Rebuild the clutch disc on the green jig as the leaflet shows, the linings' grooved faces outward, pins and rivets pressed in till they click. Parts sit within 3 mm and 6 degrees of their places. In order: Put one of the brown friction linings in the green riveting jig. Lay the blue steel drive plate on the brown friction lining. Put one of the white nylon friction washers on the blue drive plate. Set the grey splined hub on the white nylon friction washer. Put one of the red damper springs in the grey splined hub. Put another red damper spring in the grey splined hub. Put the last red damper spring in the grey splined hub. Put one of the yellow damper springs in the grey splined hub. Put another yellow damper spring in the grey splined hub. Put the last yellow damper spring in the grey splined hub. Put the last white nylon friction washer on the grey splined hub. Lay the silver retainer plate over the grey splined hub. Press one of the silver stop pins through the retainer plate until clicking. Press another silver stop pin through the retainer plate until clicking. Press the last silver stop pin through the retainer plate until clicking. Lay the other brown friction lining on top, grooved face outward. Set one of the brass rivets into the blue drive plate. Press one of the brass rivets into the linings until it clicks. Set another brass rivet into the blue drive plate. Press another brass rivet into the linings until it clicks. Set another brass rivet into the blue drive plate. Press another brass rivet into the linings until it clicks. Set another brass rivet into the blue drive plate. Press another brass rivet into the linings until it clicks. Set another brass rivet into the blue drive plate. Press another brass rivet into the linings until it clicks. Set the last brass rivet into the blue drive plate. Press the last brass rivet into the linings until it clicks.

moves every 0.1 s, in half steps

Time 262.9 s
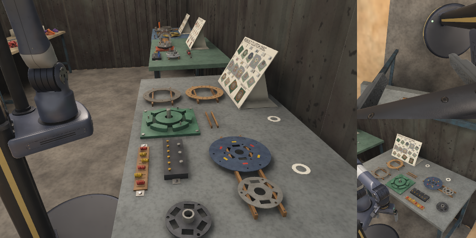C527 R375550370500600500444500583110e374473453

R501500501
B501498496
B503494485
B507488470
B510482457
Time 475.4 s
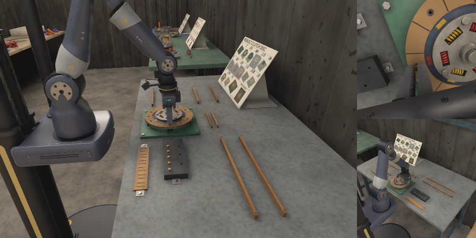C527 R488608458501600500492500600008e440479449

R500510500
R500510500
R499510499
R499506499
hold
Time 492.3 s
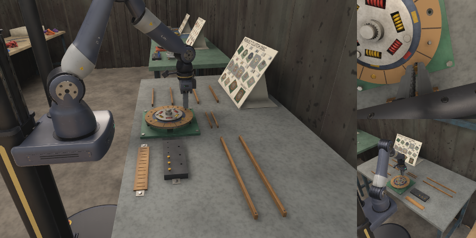C527 R504608492500600500492500600008e450488466

R499510499
R499510499
R499510499
R499510496
hold
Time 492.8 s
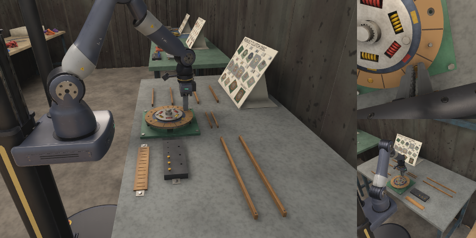C527 R504611492500600500492500600008e452489467

R500500497
hold
hold
R499498499500500500510
R499498499500500500506
hold
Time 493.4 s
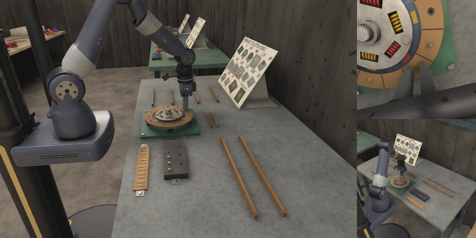C527 R504611492500600500492500600014e452489467

hold
hold
R499492499
R499488499500500500487
hold
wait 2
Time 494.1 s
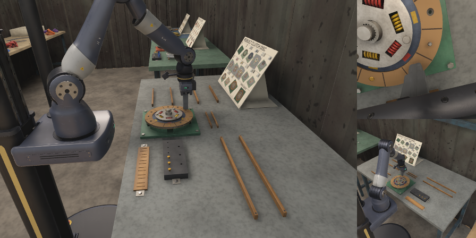C527 R504610492500600500492500600000e451489466

R500500497
R500506497
R499512499
R499514499
R499514499
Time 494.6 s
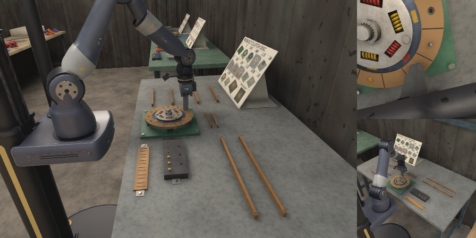C527 R504611492500600500492500600000e452489467

R499516499
hold
hold
R499498499
R497480494
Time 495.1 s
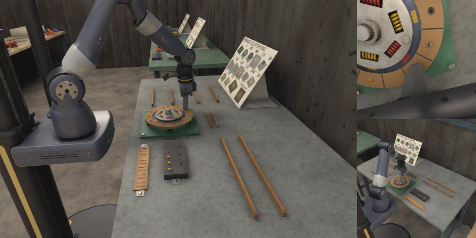C527 R504610492500600500492500600000e452490467

R493460476
R489452455
R486468426
R482488405500500500518
R478498395
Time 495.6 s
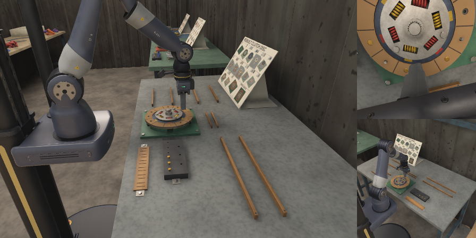C527 R501603474500600500492500600002e445483457

R478500395
R479500397
R481500398
R479500397
R479500397
